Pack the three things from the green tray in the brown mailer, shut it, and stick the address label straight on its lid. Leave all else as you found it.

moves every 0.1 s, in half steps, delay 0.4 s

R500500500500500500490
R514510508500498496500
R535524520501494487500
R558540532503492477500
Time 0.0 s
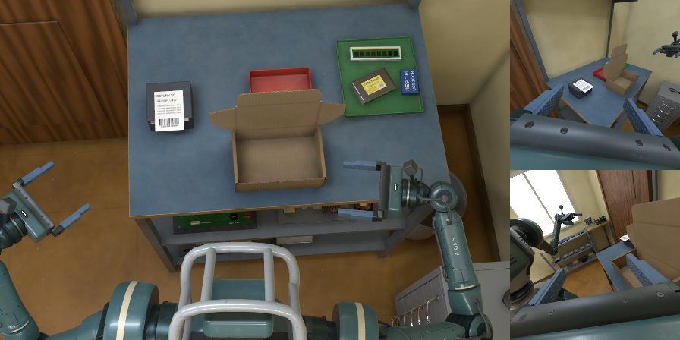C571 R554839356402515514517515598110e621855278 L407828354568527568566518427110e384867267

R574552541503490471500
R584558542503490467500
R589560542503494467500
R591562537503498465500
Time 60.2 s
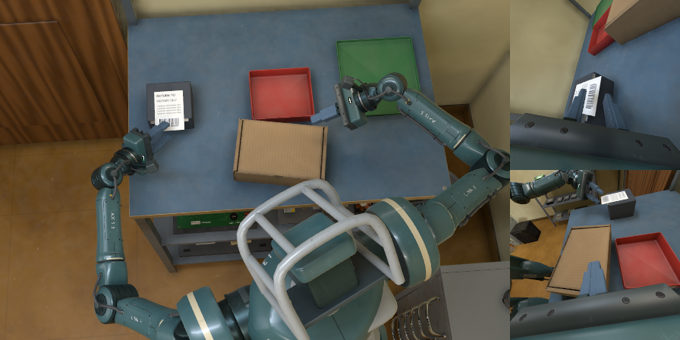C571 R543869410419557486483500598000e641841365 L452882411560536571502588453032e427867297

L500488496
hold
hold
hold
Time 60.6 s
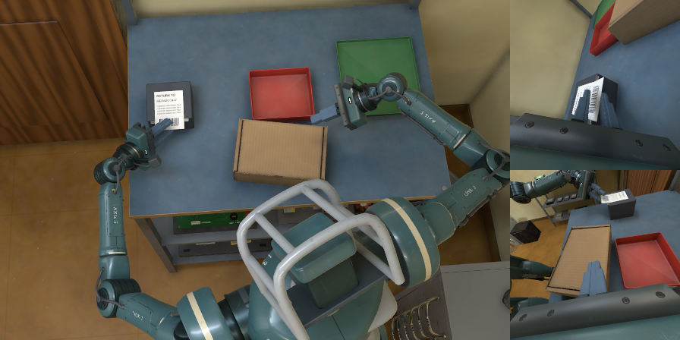C571 R543869410419557486483500598000e641841365 L453881414560536571502588453014e428867299

L500500500500500500491
hold
hold
hold
L500490500
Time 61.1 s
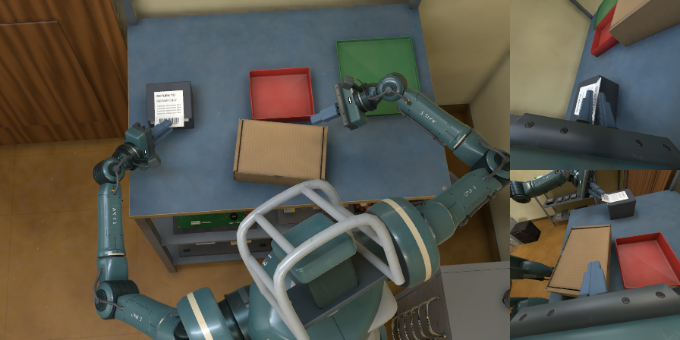C571 R543869410419557486483500598000e641841365 L453879413560536571502588453009e427866298

L500472500
L507452499
L519436495
L540432492
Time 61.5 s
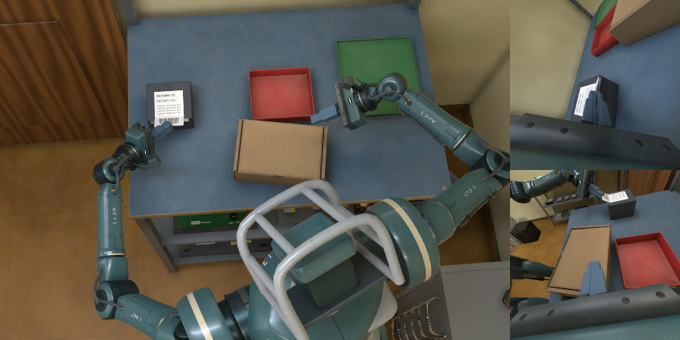C571 R543869410419557486483500598000e641841365 L453879413560536571502588453000e427866298

L565440487500504500500e497494503
L587460481498506499500
L599478479501508498500
L601492478501508498500
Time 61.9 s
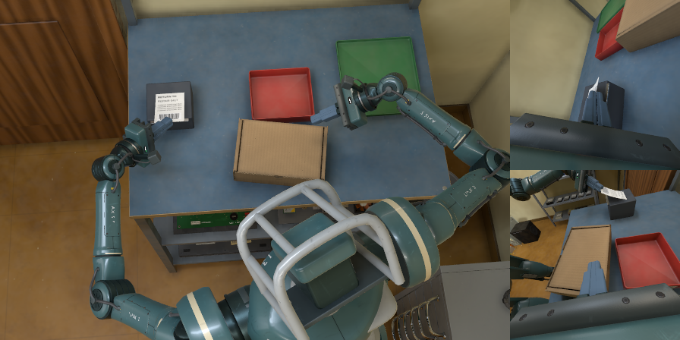C571 R543869410419557486483500598000e641841365 L455871412560536571502588453000e425863298

L604500477500508500500
L604500477500508500500
L604502477500508500500
L604502477500508500500
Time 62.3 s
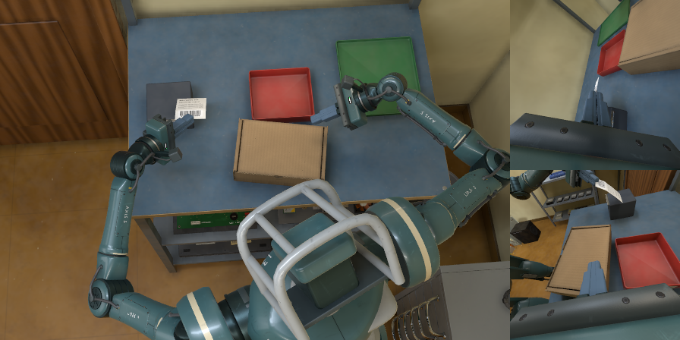C571 R543869410419557486483500598000e641841365 L471861409562536569501588453000e425863299

L604504477500508500500
L603504479500508500500
L601506478500508500500
L591504478500508500500e548524521
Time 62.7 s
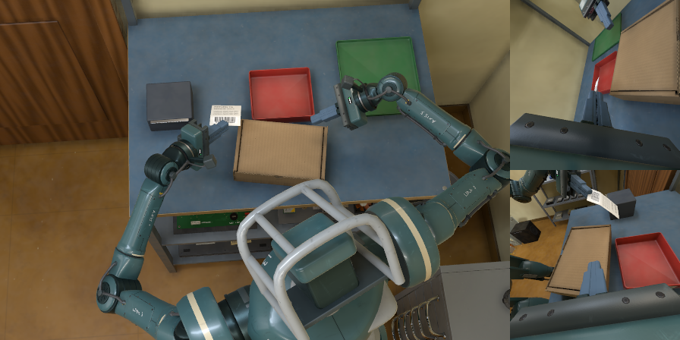C571 R543869410419557486483500598000e641841365 L493861404566536566498588453000e429866301

L574504482
L548502489
L521502496
hold
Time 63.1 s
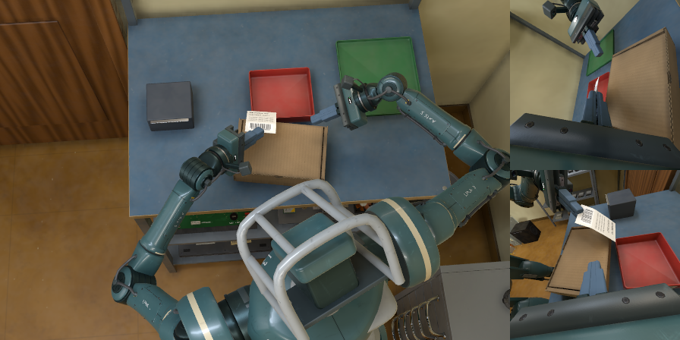C571 R543869410419557486483500598000e641841365 L515862399570536562495588454000e437870306

hold
hold
hold
L497516486
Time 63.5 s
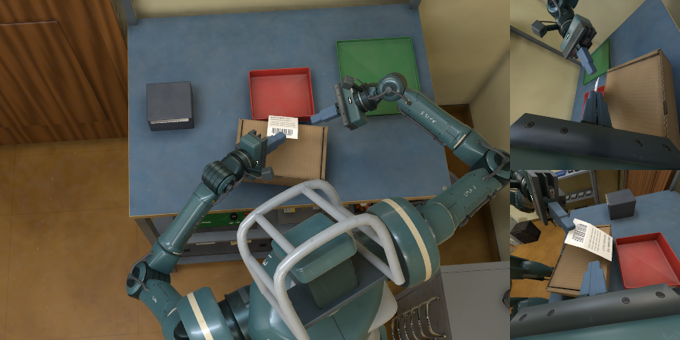C571 R543869410419557486483500598000e641841365 L526862396571536561495589454000e443873309

R496500500 L497534469
R477504497 L497552454
R457512495 L496558451
R434518493 L497554460
R422524490500498500500 L497542475
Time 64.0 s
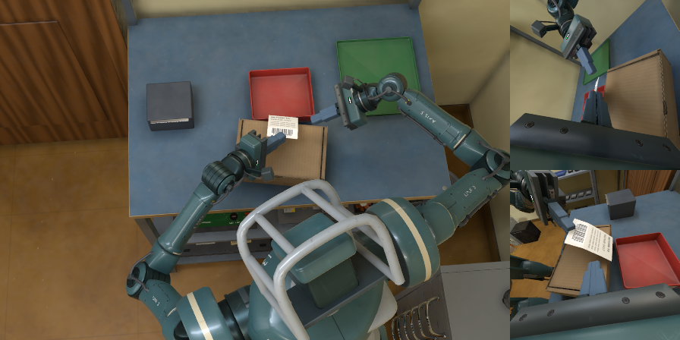C571 R543869410419557486483500598000e641841365 L525863396571536560495589454000e443874308

R425532487 L497532486
R439538484 L499524493
R467538487 L500514496
R488532493
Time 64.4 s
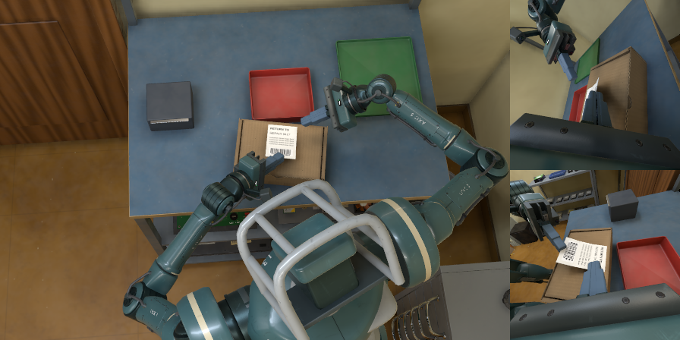C571 R535871409419557486482500598000e636846368 L524874386571536561495589454000e441878296

R499526497
R501520498
R500512500
hold
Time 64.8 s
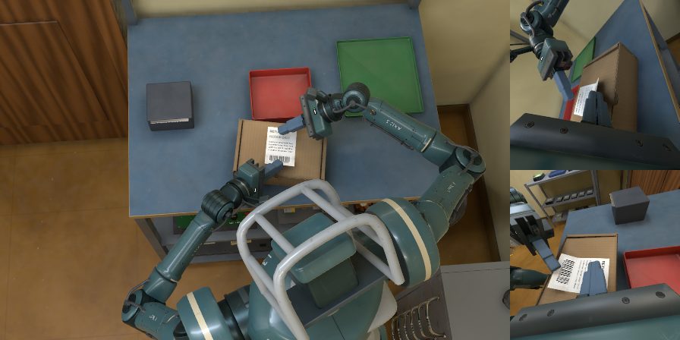C571 R523879406419557485482500598000e628854371 L524879385571536561495589454000e440879293

hold
hold
R502506501 L500496500500500500514
R502508501 L500492500
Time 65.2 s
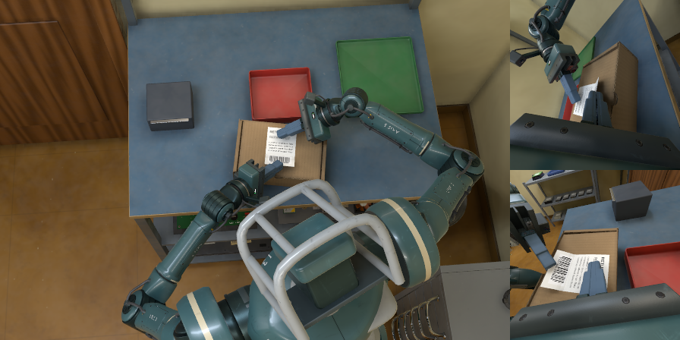C571 R523883406419557485482500598000e628855371 L524879384571536561495589454000e440879293

L500492500
R501508498499498497500 L499496497
L487498488
L475500481
R503508499 L464494472
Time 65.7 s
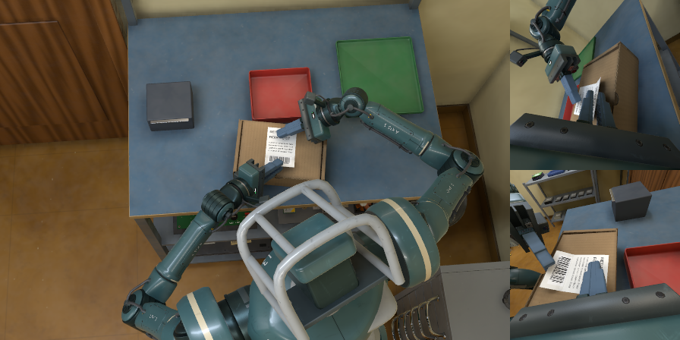C571 R522883406419557485482500598000e628855371 L524879385571536561495589454012e440879293

R503506499 L453488468
R502500494 L438474462
R500492485 L426460459
R498490462 L421448460
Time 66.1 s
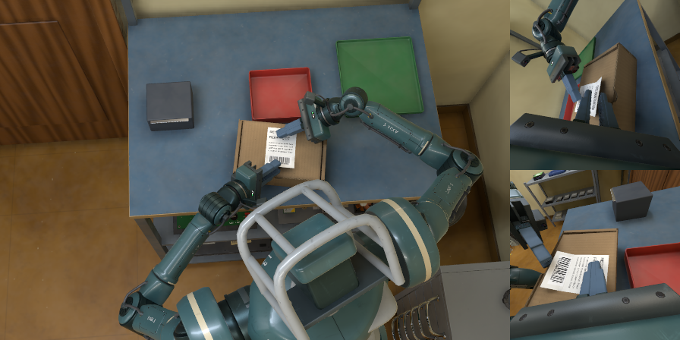C571 R522883406419557484481500598000e627855371 L522878382571536561495589454014e438878291

R496494445 L425446461
R497508454 L437454468
R497514480 L453466477500500500536
R500512496 L476480490
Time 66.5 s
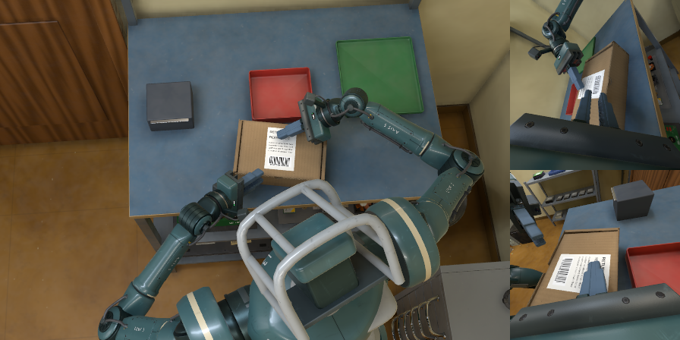C571 R523882405419557484481500598000e628855370 L509873375571536561495588454014e427872281

R500506500 L493492497
R502504501500500500500
hold
hold
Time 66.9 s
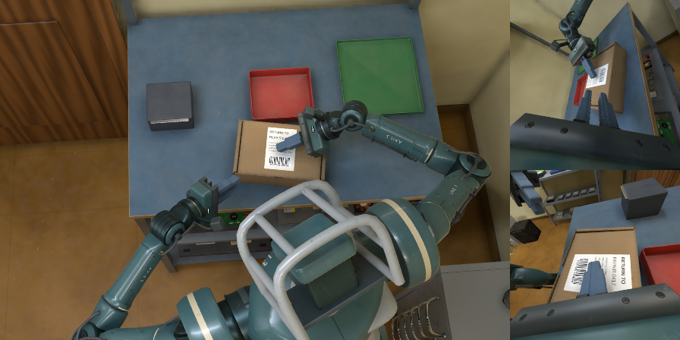C571 R522883397420557484481500598000e631854368 L496864368571536561495588453018e416861272

hold
R500496496
R500488489
R496488466
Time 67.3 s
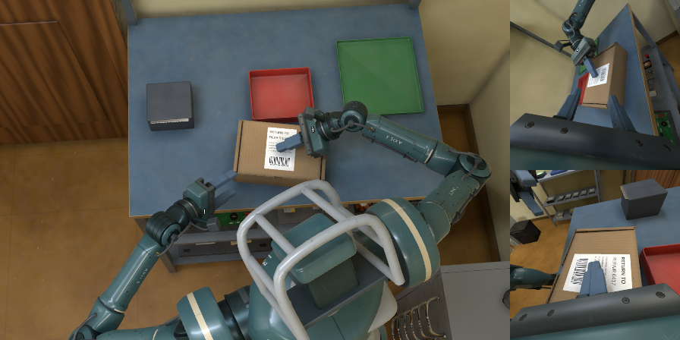C571 R522883397419557485481500598000e631854368 L495863367571536561495588454050e416860272

R496496447
R496508455
R499514480
R500512496
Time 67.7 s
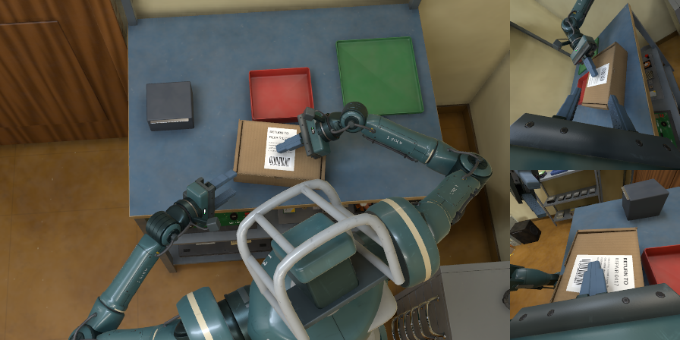C571 R522882395419557485481500598000e632854368 L495863367571536561495588453050e416860272

R500502500
R507476503
R517448505500500500540
R540428507500500500540
